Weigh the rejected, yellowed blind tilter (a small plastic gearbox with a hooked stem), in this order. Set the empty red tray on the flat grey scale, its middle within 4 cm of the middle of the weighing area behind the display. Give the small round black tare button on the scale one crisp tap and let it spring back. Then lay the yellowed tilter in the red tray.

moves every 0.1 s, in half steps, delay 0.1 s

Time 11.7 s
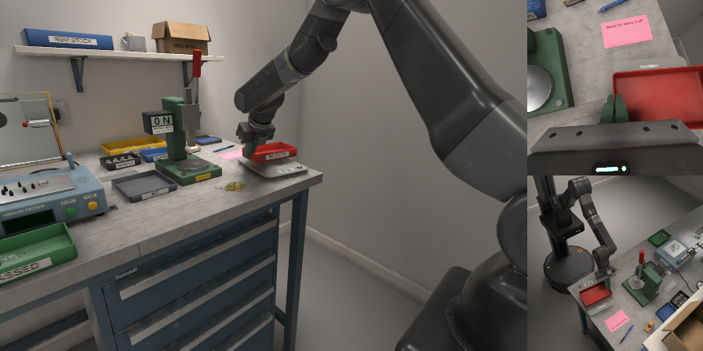C522 R488568468475587541585500553003e537464376

R502522498
R500522498
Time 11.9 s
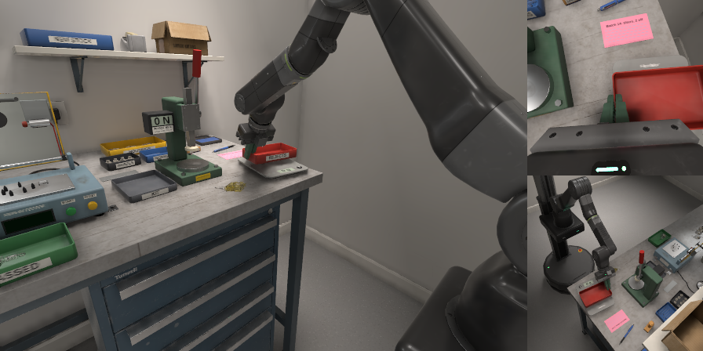C522 R488570468475587541585500553003e536465376

R500516498500500500528
R502508498
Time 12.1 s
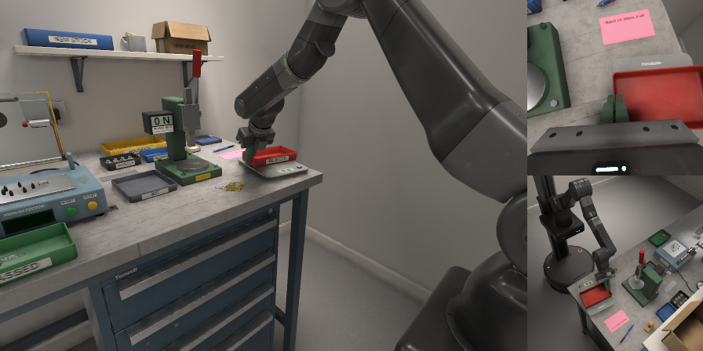C522 R488572468475587541585500553003e536466377

R502502498
hold
